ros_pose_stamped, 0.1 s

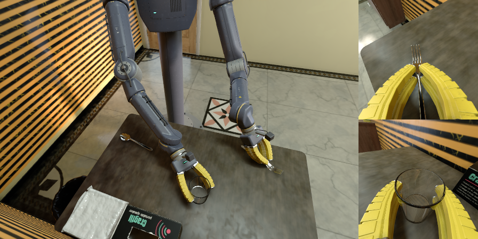R 875 60 47, 84 42 -34, 45 -89 0, 72. L 754 361 18, 59 42 -69, 58 -81 0, 5. Camera 1103 -15 742, -66 3 -75, 8 100 -4
right_pose: {position: {x: 0.8746, y: 0.0598, z: 0.0467}, orientation: {x: -0.797, y: -0.187, z: -0.559, w: 0.134}}
right_gripper: {position: 0.0717}
left_pose: {position: {x: 0.7537, y: 0.3609, z: 0.0180}, orientation: {x: -0.875, y: -0.282, z: -0.374, w: 0.121}}
left_gripper: {position: 0.0049}

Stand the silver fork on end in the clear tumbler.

right_pose: {position: {x: 0.8749, y: 0.0599, z: 0.0468}, orientation: {x: -0.797, y: -0.187, z: -0.559, w: 0.133}}
right_gripper: {position: 0.0658}
left_pose: {position: {x: 0.7524, y: 0.3610, z: 0.0137}, orientation: {x: -0.877, y: -0.281, z: -0.371, w: 0.121}}
left_gripper: {position: 0.0054}
